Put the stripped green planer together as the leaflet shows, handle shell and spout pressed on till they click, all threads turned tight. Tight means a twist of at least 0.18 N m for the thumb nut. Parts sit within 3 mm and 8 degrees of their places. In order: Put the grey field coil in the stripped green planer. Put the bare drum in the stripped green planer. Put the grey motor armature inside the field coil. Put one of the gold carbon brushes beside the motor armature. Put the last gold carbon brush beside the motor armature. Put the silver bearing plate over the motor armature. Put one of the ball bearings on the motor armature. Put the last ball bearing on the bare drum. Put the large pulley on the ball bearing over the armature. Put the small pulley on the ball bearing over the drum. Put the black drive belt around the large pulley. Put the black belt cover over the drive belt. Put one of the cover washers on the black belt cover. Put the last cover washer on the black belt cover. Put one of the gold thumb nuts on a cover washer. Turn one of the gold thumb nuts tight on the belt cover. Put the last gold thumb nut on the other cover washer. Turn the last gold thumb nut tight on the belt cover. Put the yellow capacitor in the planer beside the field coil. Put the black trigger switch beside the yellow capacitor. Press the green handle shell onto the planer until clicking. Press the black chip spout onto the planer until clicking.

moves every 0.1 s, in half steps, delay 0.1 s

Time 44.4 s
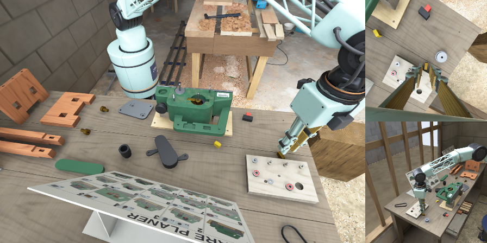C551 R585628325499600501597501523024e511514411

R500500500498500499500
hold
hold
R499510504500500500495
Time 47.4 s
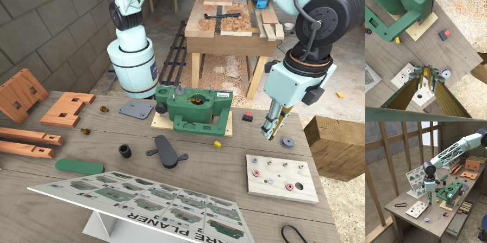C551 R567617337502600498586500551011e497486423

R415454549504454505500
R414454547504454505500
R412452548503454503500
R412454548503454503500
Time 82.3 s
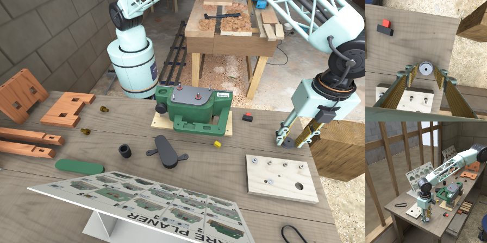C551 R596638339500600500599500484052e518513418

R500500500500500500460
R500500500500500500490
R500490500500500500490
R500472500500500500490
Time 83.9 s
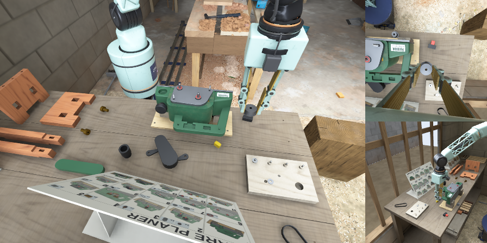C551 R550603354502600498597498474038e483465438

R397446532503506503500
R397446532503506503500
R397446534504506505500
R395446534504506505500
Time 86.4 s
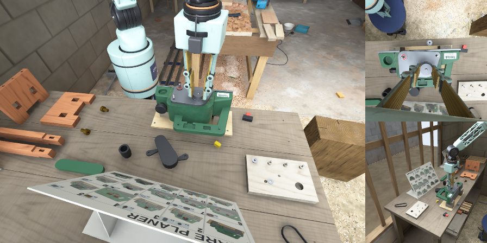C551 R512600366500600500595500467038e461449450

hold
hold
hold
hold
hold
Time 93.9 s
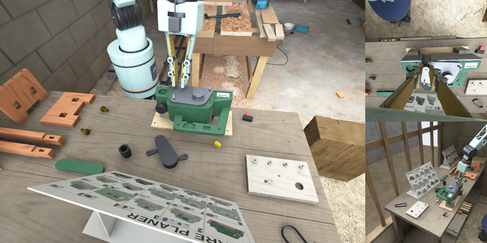C551 R495599381493597478594500467021e451438472

R500502500
hold
R500502500500500500512
hold
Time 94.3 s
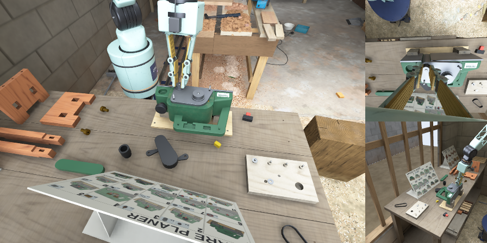C551 R495599381493597478594500467022e451438472

hold
hold
R500496500502500499530
R500482500
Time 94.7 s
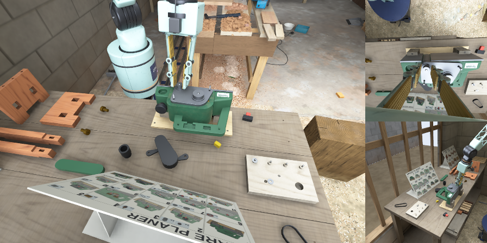C551 R495599381493597479594500467042e452438471

R499464498500500500500
R505440494500496500500
R511430482500494500500
R532446453500490500500
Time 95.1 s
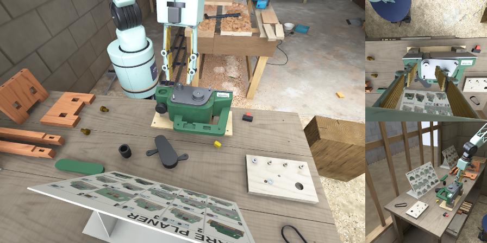C551 R496588379494597478595499469063e448436476

R550478424500486500500
R561512406500484500500
R561526406500484500500
R563534405498482499500
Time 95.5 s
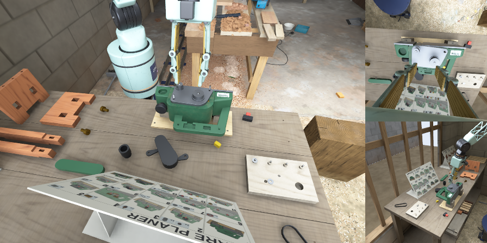C551 R507587363495598479598500479063e456442463

R563536405497480497500
R561534406495478497500
R561536404494478495500
R561536406494478495500
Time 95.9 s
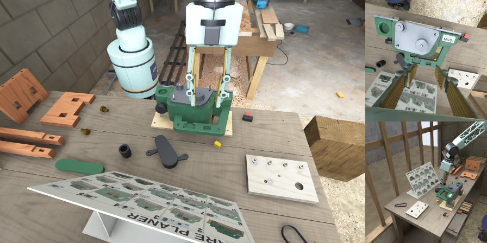C551 R520594344498598480600500493063e465452447

R559534405493478496500
R562536403493478496500
R563536405493476496500
R561536406493476496500
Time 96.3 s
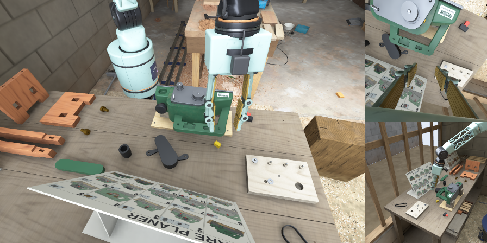C551 R532601325502598479600500509063e474465432

R563536405493476496500
R562536403493478496500
R563536405493478496500
R563536405492478494500
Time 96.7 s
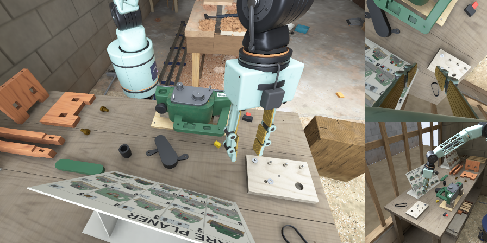C551 R543606308506597478597499523063e480476421

R562536403490478495500
R561536404490478495500
R563538405491480497500
R559536407491482497500
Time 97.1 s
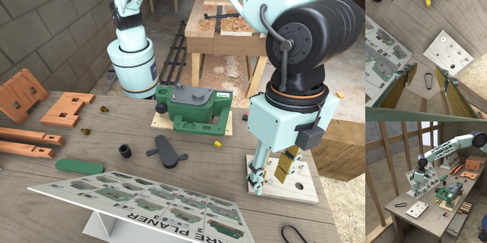C551 R557614287510597477592499539063e489501404

R558536411493484496500
R551532420492486494500
R546530425493488496500
R541528435493490496500
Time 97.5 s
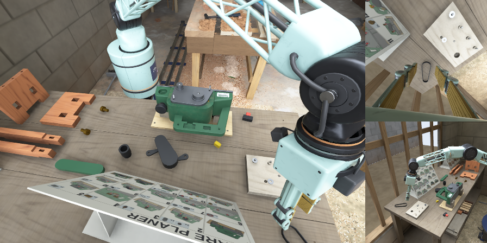C551 R567619272513596476588500548063e495526392

R537534443493492496500
R530542453493494496500
R520540469495496497500
R511538482
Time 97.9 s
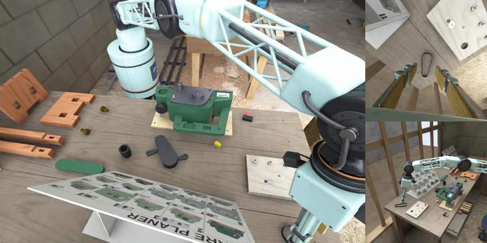C551 R572625263515596475586500552063e498545386

R504526493498498499500
hold
R501502498498500499500
hold
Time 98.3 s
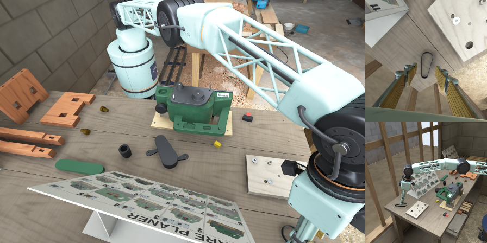C551 R573629262516595474585500553063e499551385

hold
hold
hold
R497510503
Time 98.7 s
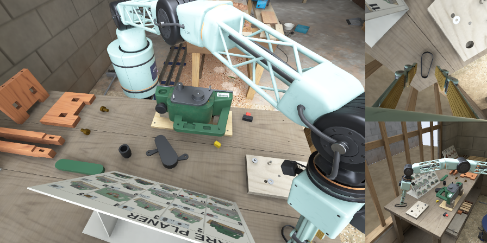C551 R573629262516595474585500553063e499550385

R496522507
R495532510
R496538507500498500500
R497532503
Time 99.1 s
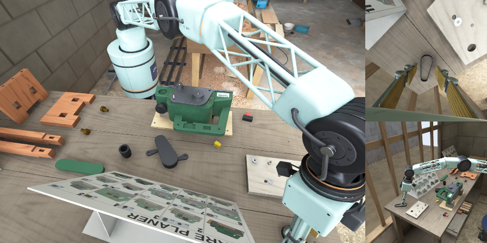C551 R573634263516595474585500553063e498546386

R498522501
R499510502
R500504500
hold
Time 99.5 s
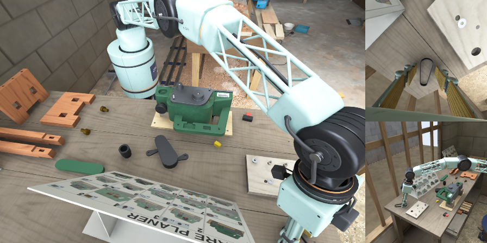C551 R572638264516595474585500553063e498545386

hold
R500500500500500500460
R500500500500500500460
R500500500500500500460
hold
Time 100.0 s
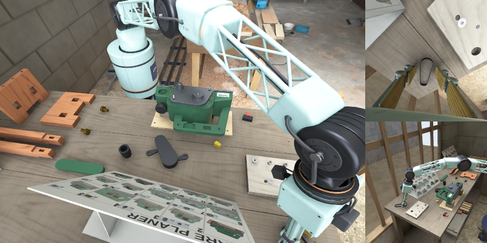C551 R572638264516595474585500553063e498545386

R500500500500500500460
R500500500500500500490
R500498500500500500490
R500482500500500500490
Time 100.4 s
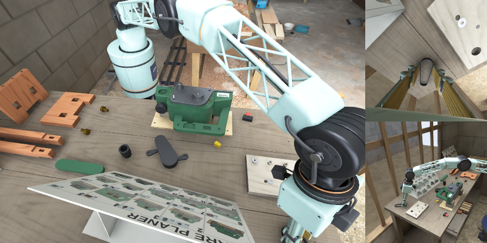C551 R572638264516595474585500553044e498545386

R497466505500502500500
R487450521504514499500
R476446539510526497500
R464448559513536496500
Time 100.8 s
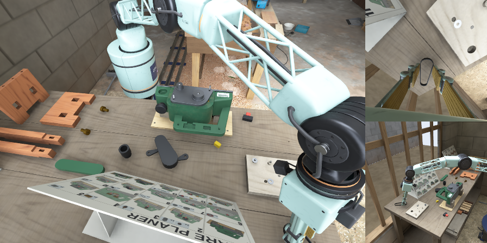C551 R572633265516595474587499550044e497539388

R454452577516544497500
R449456587518552499500
R448456589521558500500
R446456590523564501500
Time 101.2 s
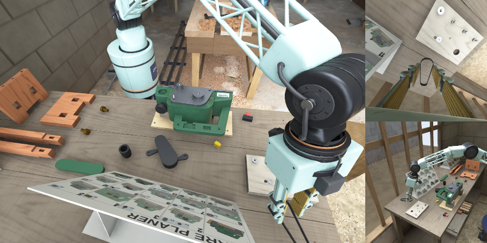C551 R563623279513596477597492522044e493514397

R446456590524566503500
R449458585522568504500
R452460582522568504500
R453460579521568506500
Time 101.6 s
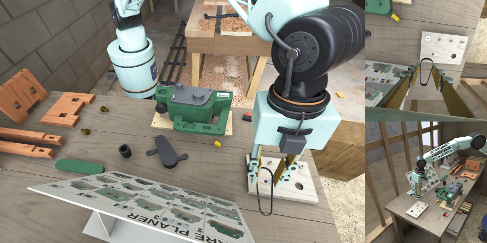C551 R551613299505599485594490468044e487493409

R453462579519568507500
R453462579516570510500
R453462579514570510500
R454460577514568510500
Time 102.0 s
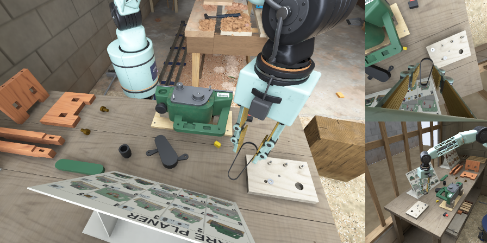C551 R541605315498600494568497427044e483482417

R453462579512568513500
R453460579510570514500
R454460581509570516500
R452458582509568516500
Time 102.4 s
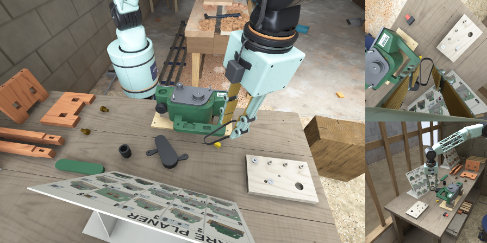C551 R532598330491600501531503405044e480475423

R451458584508568519500
R447456585506566519500
R447456587506564519500
R446462590504560520500
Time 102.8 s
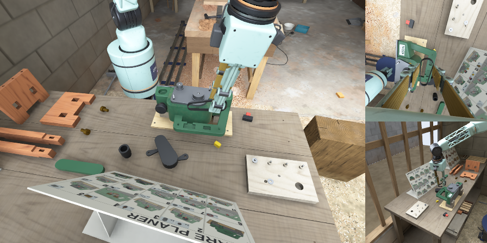C551 R521589349483598510477506403044e474463435

R448474589504556520500
R459504571503546518500
R474536546504534513500
R489552520505522509500
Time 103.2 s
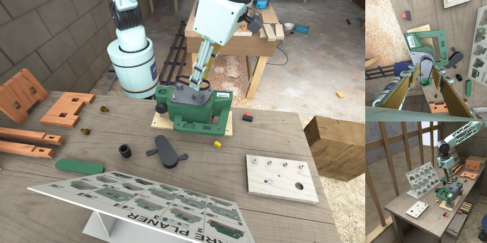C551 R511586366478596516444501417044e470457442

R495546506
R500524500501502502500
hold
hold
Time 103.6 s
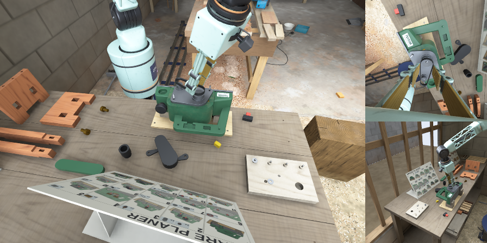C551 R510593367476595520438501421044e472460438

R500500500
hold
R498500499505500494500
R495500497509500489500
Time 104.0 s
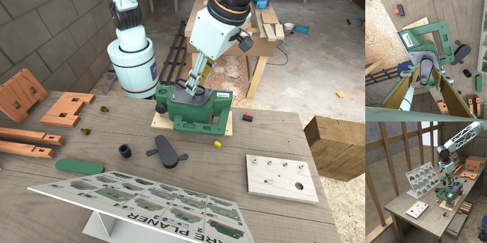C551 R510593367476595519438500421044e472460439

R494502495512502486500
R494504495514502485500
R497506497511500488500
R498508499
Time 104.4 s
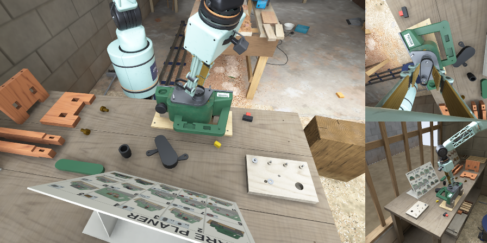C551 R509594366484595527439512422044e468461434

R502506499
R502504501
R504502501499500502500
R505502503497500503500
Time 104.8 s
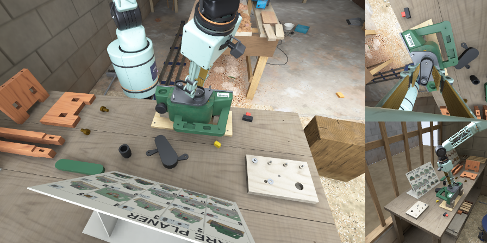C551 R509595366486595528439514422044e468461434

R505504503494500506500
R503504503490500509500
R502506501491500511500
R502508501490500509500
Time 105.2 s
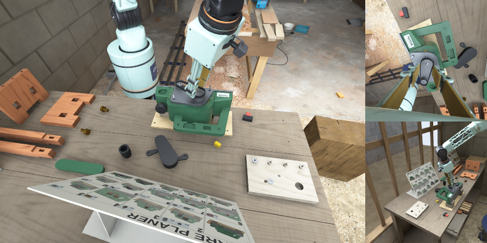C551 R510596367481595524438508422044e471461436

R501510502492500509500
R501510502494500506500
R500510500
R500510500499500502500
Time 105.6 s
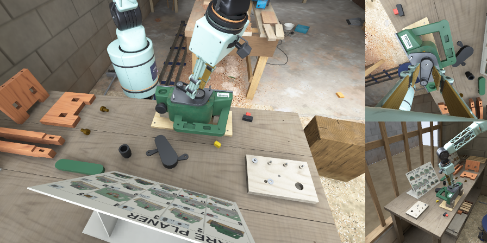C551 R510598367476595519438500422044e473461437

R500506500
R500504500
hold
hold
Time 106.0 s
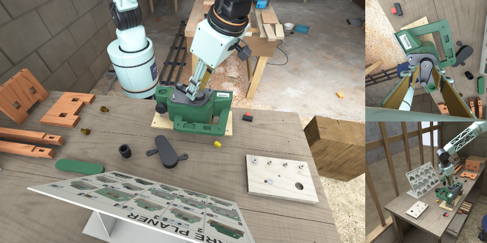C551 R510599367475595519438500422044e473461437

R500500500500500500510
hold
hold
hold
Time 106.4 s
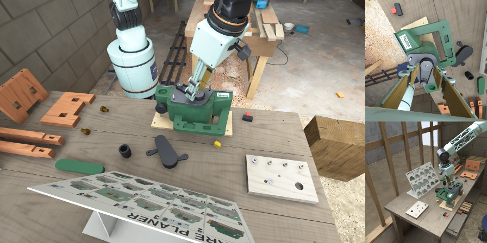C551 R510599367476595519438500422054e473461437

R500494500500500500523
R500476500
R496462493501492498500
R487458479504474493500
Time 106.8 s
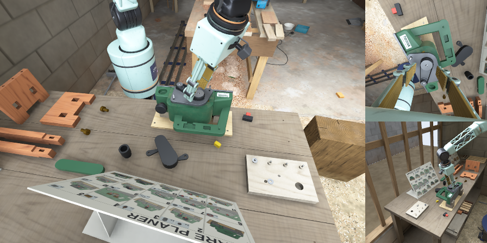C551 R510596367476595519438500421077e472460438

R475468460509456487500
R467488447510442484500
R465504442511434482500
R468512443509432483500
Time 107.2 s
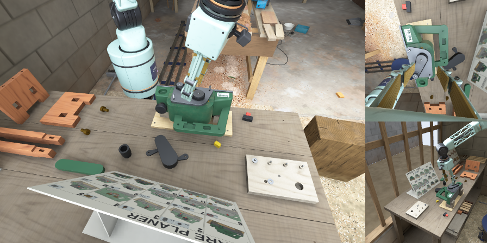C551 R505591359479596517468509406077e467460436

R468510445507432483500
R470510449505430484500
R470510451504430484500
R471510452504430484500
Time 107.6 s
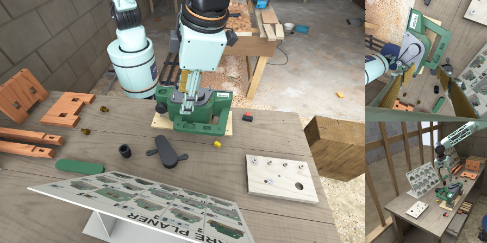C551 R499593348484598514519517403077e463462431

R471510454502430487500
R473514454502430487500
R474520458502430487500
R476526457500430487500
